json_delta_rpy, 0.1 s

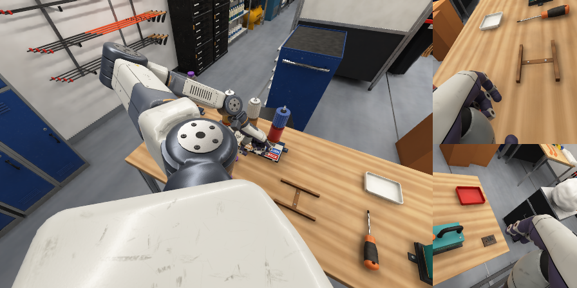R 610 -134 455, 0 0 -100, 100 0 0, 96, tips 15 -12 123, 21 106 124, 4 106 125, -13 107 122, -28 104 102. L 287 443 107, -7 -30 -95, -97 23 0, 33, tips 16 -14 109, 15 -80 110, 6 -43 74, -10 -40 66, -21 -39 59. Base. Head 79 49. Camera 65 76 649, 13 64 -76, 98 -20 0

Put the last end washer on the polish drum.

{"left": {"position": {"x": -20.0, "y": 10.7, "z": -8.2}, "rotation": {"roll": 0.0, "pitch": 0.0, "yaw": 0.5}}}
